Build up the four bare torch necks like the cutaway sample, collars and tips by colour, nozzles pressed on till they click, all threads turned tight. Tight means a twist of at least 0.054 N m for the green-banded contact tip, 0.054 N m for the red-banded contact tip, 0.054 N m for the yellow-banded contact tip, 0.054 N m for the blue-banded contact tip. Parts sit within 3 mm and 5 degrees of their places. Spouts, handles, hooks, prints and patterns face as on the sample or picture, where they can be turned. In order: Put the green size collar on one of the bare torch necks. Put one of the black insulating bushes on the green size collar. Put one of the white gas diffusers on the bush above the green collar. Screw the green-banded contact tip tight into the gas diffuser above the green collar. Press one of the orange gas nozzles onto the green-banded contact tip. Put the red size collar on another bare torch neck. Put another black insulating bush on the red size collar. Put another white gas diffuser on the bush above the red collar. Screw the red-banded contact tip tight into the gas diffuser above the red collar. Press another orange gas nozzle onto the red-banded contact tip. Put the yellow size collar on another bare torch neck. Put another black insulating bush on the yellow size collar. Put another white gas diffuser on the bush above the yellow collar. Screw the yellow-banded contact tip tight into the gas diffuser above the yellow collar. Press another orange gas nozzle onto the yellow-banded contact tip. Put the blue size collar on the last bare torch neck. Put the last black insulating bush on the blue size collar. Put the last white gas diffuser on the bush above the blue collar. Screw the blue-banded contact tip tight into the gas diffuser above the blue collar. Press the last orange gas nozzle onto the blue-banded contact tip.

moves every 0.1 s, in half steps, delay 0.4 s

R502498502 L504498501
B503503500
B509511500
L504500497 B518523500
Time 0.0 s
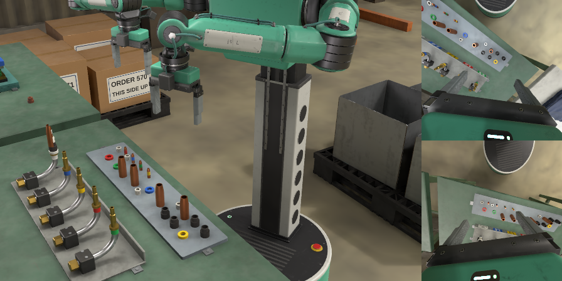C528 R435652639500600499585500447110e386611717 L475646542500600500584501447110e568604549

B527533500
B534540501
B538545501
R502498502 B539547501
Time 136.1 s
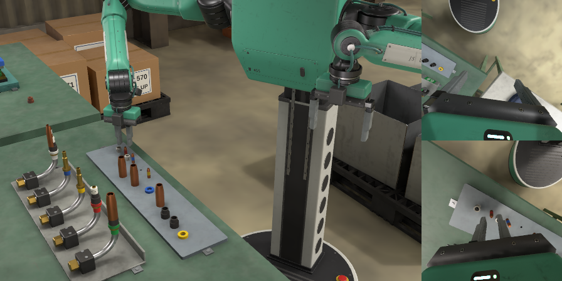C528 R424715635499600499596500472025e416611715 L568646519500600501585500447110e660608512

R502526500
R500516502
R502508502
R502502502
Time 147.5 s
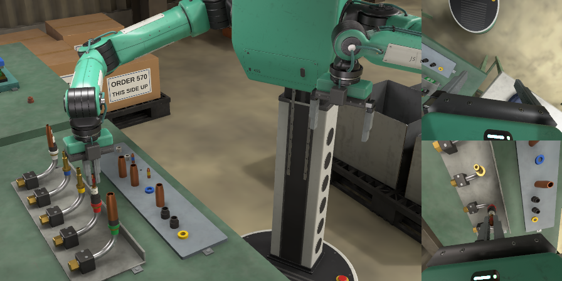C528 R421687533499600500588501547008e414637626 L568646519500600501585501447110e660608512

R500500502500416500500
R500500502500402500500
R501498504500396500500
R501498504500394500500
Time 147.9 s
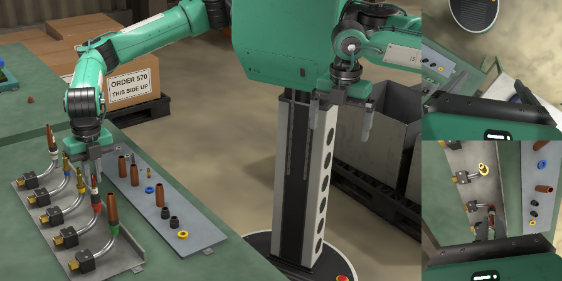C528 R421687533500600500580500560018e414636626 L568646519500600501585501447110e660608512

R500498502498396500500
R500498502500394502500
R500498502500394502500
R500498502500394500500
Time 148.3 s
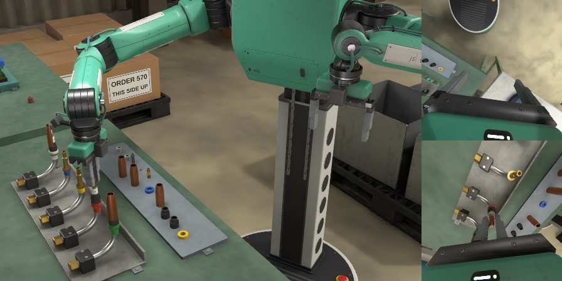C528 R421688533500600500520500598016e413634626 L568646519500600501585501447110e660608512

R501498504500396500500
R500498502500396500500
R500498502500396500500
R500498502500394500500
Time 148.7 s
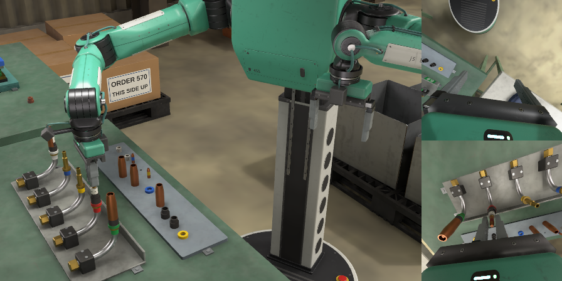C528 R421688533499600500445500583016e412632626 L568646519500600501585501447110e660608512

R500498502500394500500
R500498502500396500500
R500498502500394500500
R501498504500394500500
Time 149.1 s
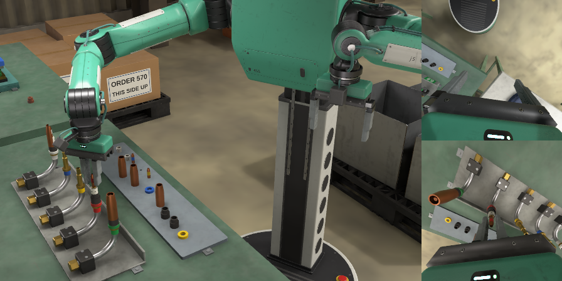C528 R421688533499600499402499521016e412630626 L568646519500600501585501447110e660608512

R501498504500394502500
R500498502500394502500
R500498502502396500500
R500498502502396500500
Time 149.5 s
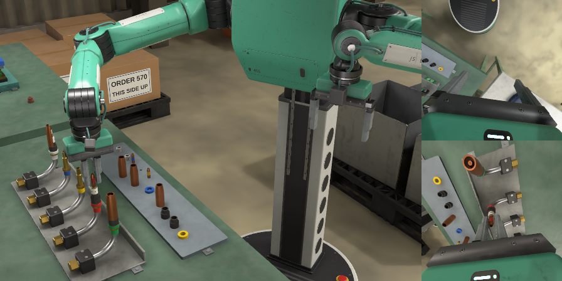C528 R421687533499600499416499445016e412628627 L568646519500600501585501447110e660608512

R500498502500394500500
R502498502500394500500
R501498504500396500500e501488492
R501498504500396500500
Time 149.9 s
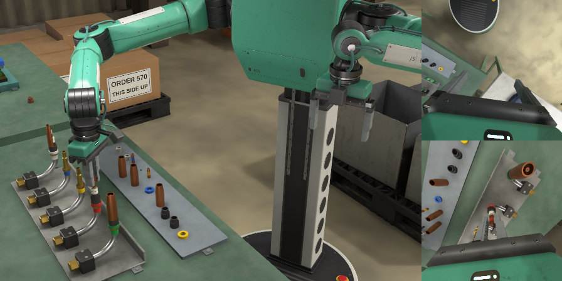C528 R421687533499600500479499402016e411627626 L568646519500600501585501447110e660608512

R500498502500394500500
R500500502500396500500
R500498502500412502500
R501498504500432502500
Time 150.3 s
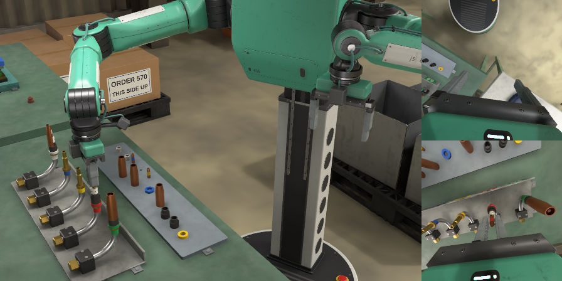C528 R421687533499600499554500416016e411625626 L568646519500600501585501447110e660608512

R500498502500462500500
hold
R500498502
hold
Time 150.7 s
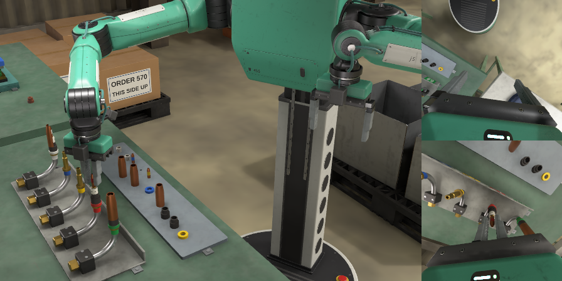C528 R421687533499600499596501471016e411623626 L568646519500600501585501447110e660608512

R501498504500504500483
R501498504500530500500
R498498502500560500500
R498498502500584500500
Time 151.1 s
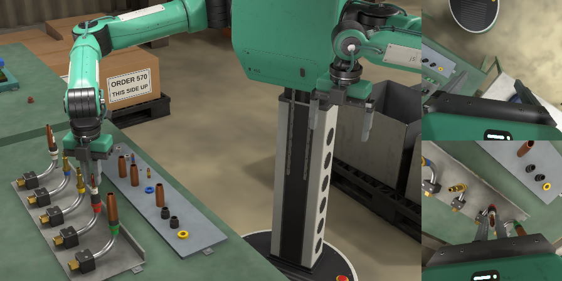C528 R421688533499600499598501481016e411623626 L568646519500600501585501447110e660608512

R498498502500600500500
R498498502500606500500
R498498502500606500500
R498498502500604500500
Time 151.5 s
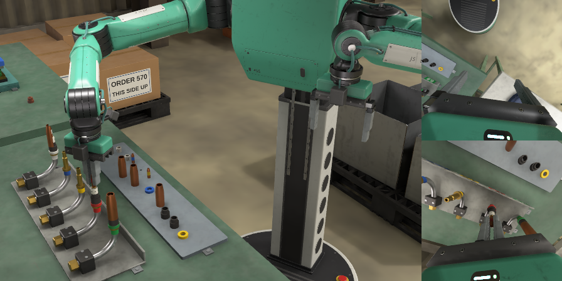C528 R421688533500600499588500453008e411624626 L568646519500600501585501447110e660608512

R498498502500606500500
R498498502498606500500
R498498502498606500500
R498498502500606500500
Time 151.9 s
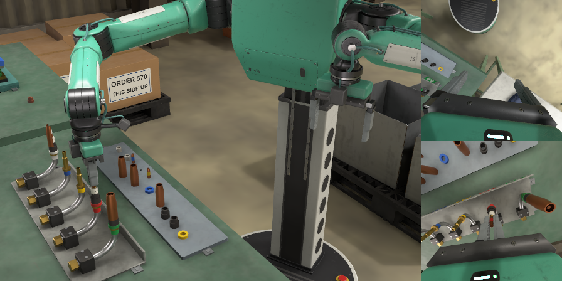C528 R421688533499600500530500405008e411625626 L568646519500600501585501447110e660608512

R499498504500606500500
R499498504498606500500
R499498504498604500500e501502496
R499498504498604500500
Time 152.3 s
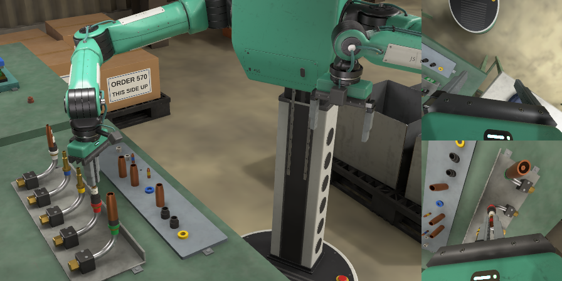C528 R421688533499600500454499411008e411627626 L568646519500600501585501447110e660608512

R499498504498606500500
R499498504500606500500
R499498504500606500500
R499498504498606500500
